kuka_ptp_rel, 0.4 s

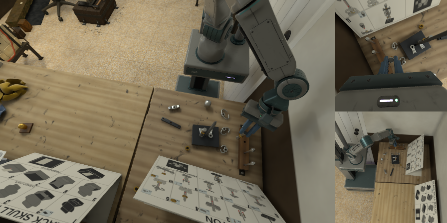R joints 25 32 65 115 117 -54 95, 532 160 962, 36 -13 -92, -36 -93 0, 14. Torso joints 476. Base. Camera 760 -78 1526, -40 -11 -91, -21 98 -2

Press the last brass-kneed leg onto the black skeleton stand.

PTP_REL {A1 -0.38, A2 -1.45, A3 -3.84, A4 -1.38, A5 3.61, A6 -3.67, A7 10.25}
GRIP(0.0)
